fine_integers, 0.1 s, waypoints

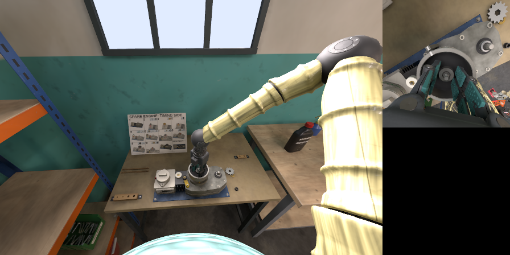R 550 -78 958, 0 0 -100, -72 -69 0, 36. Camera 137 -7 1574, 79 -6 -61, -7 -100 0
54952,-7796,95779,-28835,12363,25,3599

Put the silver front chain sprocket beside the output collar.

55270,-9143,99941,-28898,12474,39,3598
